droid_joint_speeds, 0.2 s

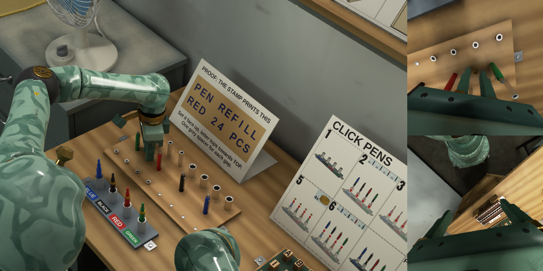R joints 127 12 -97 113 144 -95 125, 349 7 244, 0 0 -100, 0 100 0, 110. L joints 59 88 -69 77 117 -85 13, 374 638 32, -1 0 -100, 0 100 0, 22. Torso joints 291. Base. Camera 166 -477 1159, 22 70 -68, 97 -21 10

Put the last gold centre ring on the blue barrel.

[0.00, 0.00, 0.00, 0.01, 0.00, 0.00, 0.00, 0.00, -0.04, -0.03, -0.03, -0.02, -0.03, 0.09, -0.04, 0.80, 0.000, 0.000, 0.000, 0.00]
